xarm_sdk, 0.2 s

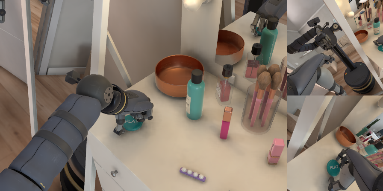R 514 -360 5, 0 0 -100, 99 12 0, 39, tips 15 10 114, 15 84 115, 6 44 75, -10 40 66, -21 39 59. L 436 -73 256, 0 0 -100, -100 0 0, 96, tips 15 12 123, 21 -106 124, 4 -106 125, -13 -107 122, -28 -104 102. Camera 198 -807 623, 45 56 -69, 74 -67 -6
right.set_servo_cartesian([514.3, -360.3, 4.7, -179.9, -0.1, 96.9])
right.set_gripper_position(345)
right.move_thumb(15.0, 9.7, 114.0)
right.move_index(15.0, 83.6, 114.7)
right.move_middle(6.0, 43.8, 74.6)
right.move_ring(-9.6, 40.4, 66.1)
right.move_little(-20.9, 38.9, 59.2)
left.set_servo_cartesian([435.7, -72.5, 255.7, 179.9, 0.0, -89.9])
left.set_gripper_position(850)
left.move_thumb(15.1, 12.0, 123.1)
left.move_index(21.1, -105.7, 124.2)
left.move_middle(4.0, -106.2, 125.3)
left.move_ring(-12.5, -106.9, 121.6)
left.move_little(-28.2, -104.4, 102.2)

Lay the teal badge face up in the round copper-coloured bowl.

right.set_servo_cartesian([514.2, -360.1, 4.0, -180.1, -0.1, 96.9])
right.set_gripper_position(342)
right.move_thumb(15.4, 10.4, 114.4)
right.move_index(14.5, 83.4, 114.8)
right.move_middle(6.0, 43.8, 74.7)
right.move_ring(-9.7, 40.6, 66.1)
right.move_little(-21.5, 38.8, 58.9)
left.set_servo_cartesian([435.3, -72.3, 256.4, 180.0, 0.0, -89.9])
